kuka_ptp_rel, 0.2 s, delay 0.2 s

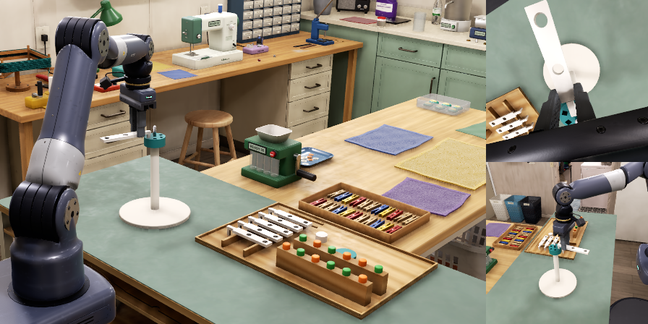R joints -29 39 59 0 82 -141, 529 263 256, 0 1 -100, 18 98 1, 22. Torso joints 581. Base. Camera -689 -1161 869, 71 61 -35, 66 -75 4

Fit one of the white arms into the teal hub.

PTP_REL {A1 -0.01, A2 0.16, A3 0.61, A4 0.00, A5 -0.78, A6 0.00}
GRIP(0.0)
